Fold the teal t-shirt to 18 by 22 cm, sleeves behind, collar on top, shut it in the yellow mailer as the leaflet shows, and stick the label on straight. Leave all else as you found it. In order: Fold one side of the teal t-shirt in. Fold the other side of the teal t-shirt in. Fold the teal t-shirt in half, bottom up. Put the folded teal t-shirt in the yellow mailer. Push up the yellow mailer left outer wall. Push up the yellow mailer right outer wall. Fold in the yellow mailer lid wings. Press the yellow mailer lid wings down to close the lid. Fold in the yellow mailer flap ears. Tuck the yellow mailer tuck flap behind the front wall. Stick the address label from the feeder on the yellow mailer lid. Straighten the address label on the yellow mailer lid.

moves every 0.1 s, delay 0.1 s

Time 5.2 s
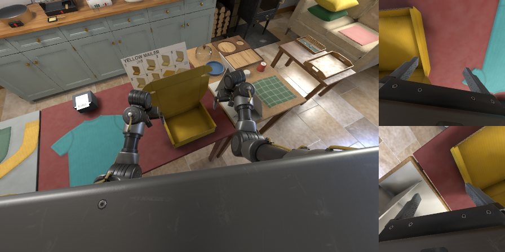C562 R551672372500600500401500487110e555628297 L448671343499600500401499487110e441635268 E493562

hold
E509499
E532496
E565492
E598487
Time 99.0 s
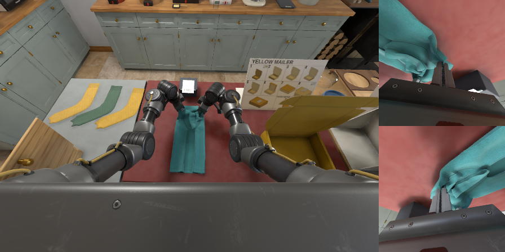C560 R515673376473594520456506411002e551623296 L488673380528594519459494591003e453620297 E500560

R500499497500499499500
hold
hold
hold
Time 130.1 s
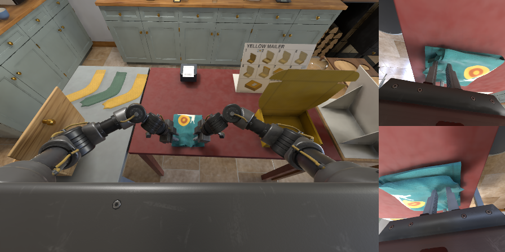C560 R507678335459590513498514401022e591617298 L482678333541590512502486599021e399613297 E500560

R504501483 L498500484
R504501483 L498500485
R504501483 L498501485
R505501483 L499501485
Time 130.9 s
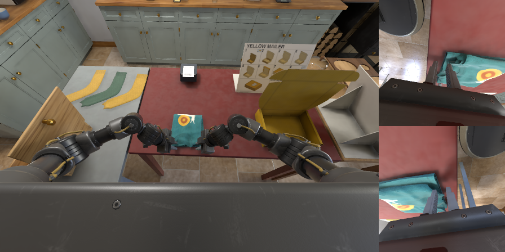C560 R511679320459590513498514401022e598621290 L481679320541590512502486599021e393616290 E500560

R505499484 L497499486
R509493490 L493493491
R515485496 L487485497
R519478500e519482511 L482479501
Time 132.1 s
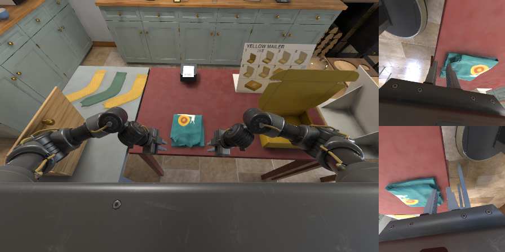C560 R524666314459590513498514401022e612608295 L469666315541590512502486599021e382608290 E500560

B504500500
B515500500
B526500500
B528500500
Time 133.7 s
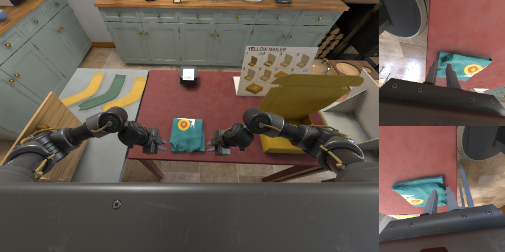C560 R524666314459590513498514401022e612608295 L469666315541590512502486599021e382608290 E500560

hold
hold
hold
hold
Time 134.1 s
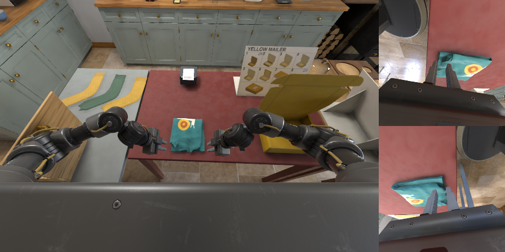C560 R524666314459590513498514401022e612608295 L469666315541590512502486599021e382608290 E500560

hold
hold
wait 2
Le502504497
Le505511492
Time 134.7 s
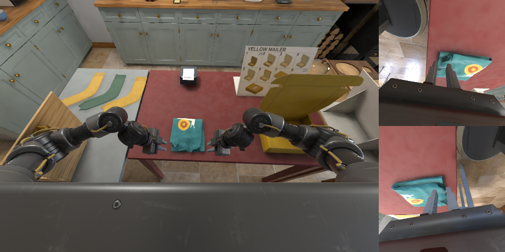C560 R524666315459590513498514401022e612608295 L469666316541590512502486599021e382608290 E500560

Le509517488
Le511519487
Le512518487
hold
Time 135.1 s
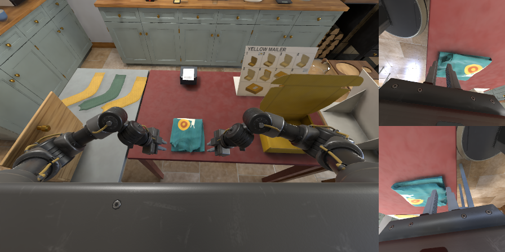C560 R524666315459590513498514401022e612608295 L469666316541590512502486599021e386615285 E500560

hold
hold
R498499508499500500503 L502499508499500503503
R496498516499500500506 L504498516499499505506e511487529
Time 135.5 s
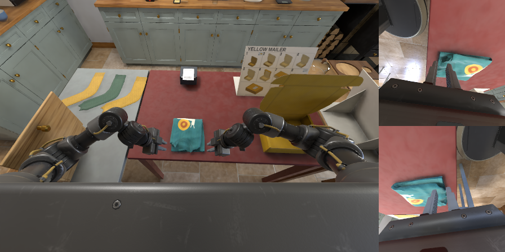C560 R524666315459590513498514401022e612608296 L469666316541591512502486599021e388616286 E500560

R494498523498500500500 L505498522498499507500e513480537
R494498524498500499503 L505499524498499508503e515476539
R494498524498500499500 L505498524498500508500e518474538
R494498524498500499503e489490517 L505498523498499508503e520473537
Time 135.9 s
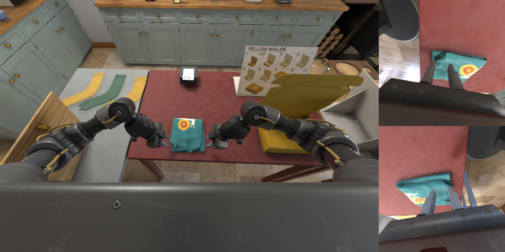C560 R522665322460591511498511401030e608606300 L470665323533594510502488599030e392610297 E500560

R494499524498501500500e490489516 L505498524498499509500e523473535
R494498526498501500503 L506499525498499509504e526472534
R495499526498500499500 L506500526498499510500e528473531
R494499525498500499503 L506500525497499510500e531474528
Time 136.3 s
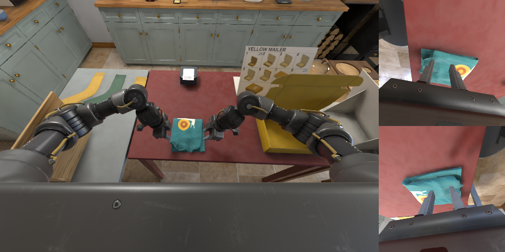C560 R519665333460591508498508400036e604602307 L472665334521597508502491600037e401598312 E500560

R493500524497500499500 L506499524497500509500e533475525
R494500524497500500500 L506500524497500509504e534476522
R495502524496500500500 L505502523496500509500e536477519
R495504523496500500505 L506504523496500509500e539476517
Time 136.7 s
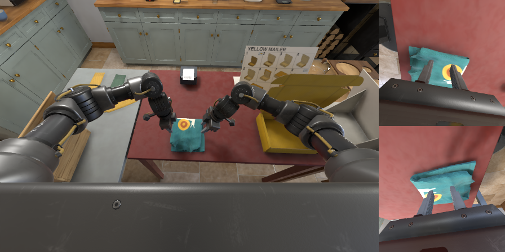C560 R517664343461592504498504400039e597599312 L475665344507600504502496600041e414588322 E500560

R495506522495500499500 L506506522496500509500e541479513
R495508521495501499500 L505508521496501508504e544483510
R495509520496501499500 L504509519495501508500e547485506
R495510518496500500503 L504510518496500508500e550488502
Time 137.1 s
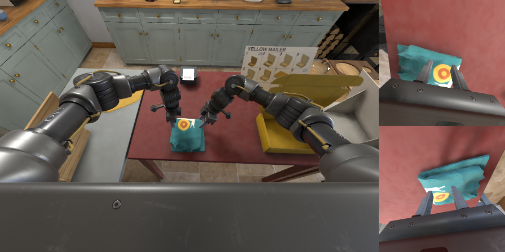C560 R514667352462592498498497400044e588596317 L477667353495600497503503600045e431580328 E500560

R496509517496500500500 L504510517497500508500e555493498
R497509516496500500500 L504511516497500507500e560498492
R498507512 L502508512497500505500
R498506507499500499500 L501505509499500504503
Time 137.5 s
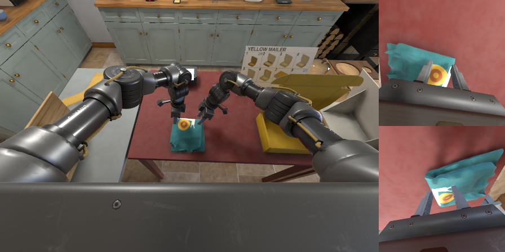C560 R513672360462592491498490401047e576593322 L478672361483598490502510599045e459577325 E500560

R498504505499500499500 L500507505499500503500e537508484
R498504505498500500503 L501506505499500503500e533507484
R499504505 L501501506e523506488
hold
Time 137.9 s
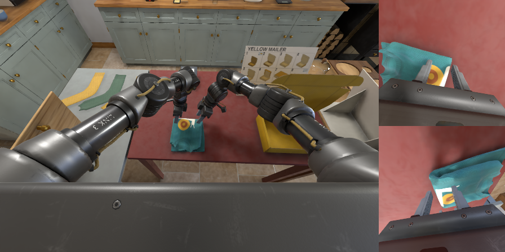C560 R512673363462592490498488401048e572591323 L479674363480597488502512599048e471579321 E500560

hold
hold
hold
hold
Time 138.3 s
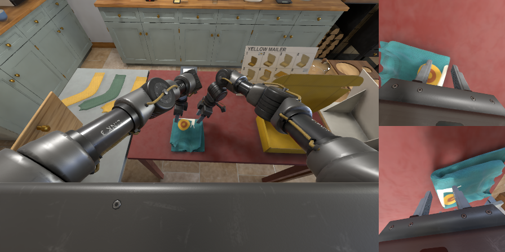C560 R512674363462592489498488401050e570591323 L479674365479597488502512599048e473580319 E500560

hold
hold
Le505505496
hold
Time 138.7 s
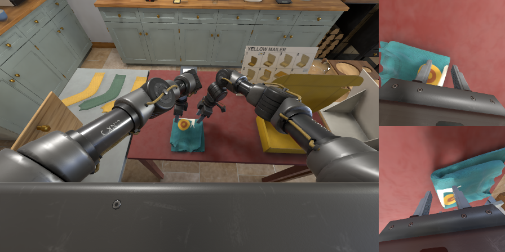C560 R512674363462592489498488401050e570591323 L479674364479597488501512599048e474581319 E500560

hold
hold
hold
Re497508496
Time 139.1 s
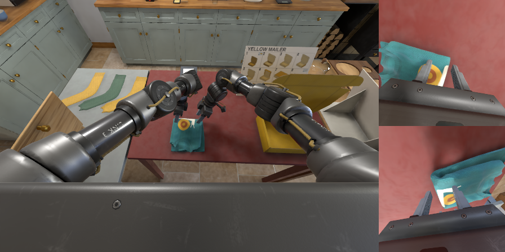C560 R512674363462592489498488401050e570591323 L479674364479597488502512599048e474581318 E500560

Re494514493
Re492515492
Re492513493
Re492512493
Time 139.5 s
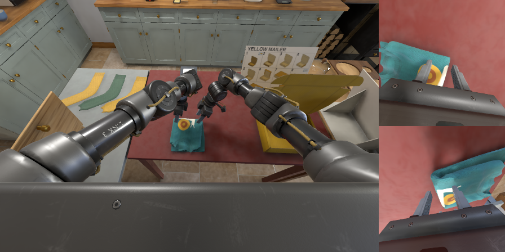C560 R512674363462592490498488401050e568595321 L479674364479597488501512599048e474581318 E500560

Re491512492
Re491512492
Re491512492
Re491511493
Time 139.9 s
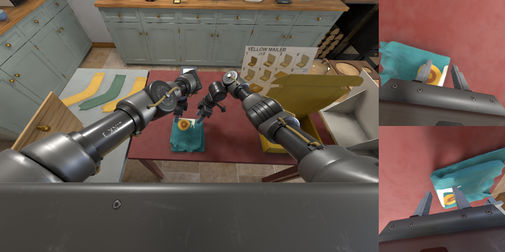C560 R512674363462592489498488401050e564601317 L479674364479597488502512599048e474581318 E500560

Re491510492
Re490510492
Re490511491
Re489511491
